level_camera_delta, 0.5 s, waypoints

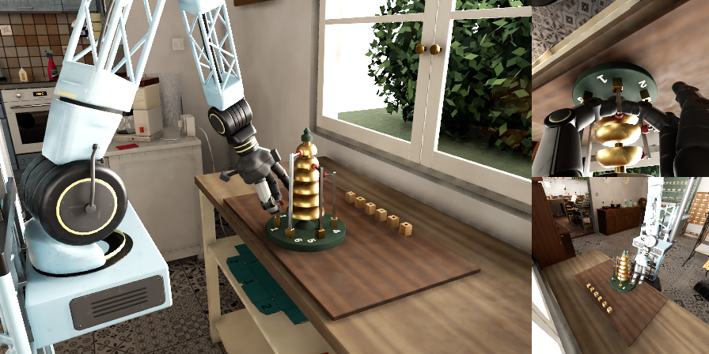R 26 443 1009, 42 91 5, 10 -10 99, 2, tips 0 -16 158, 30 94 176, 0 10 160, -30 94 176. Base. Camera 529, -1 33 94, 100 2 0

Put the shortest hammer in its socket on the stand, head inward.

R500516499500500500498t500504498i500500500m500494496r500500500 B500500500
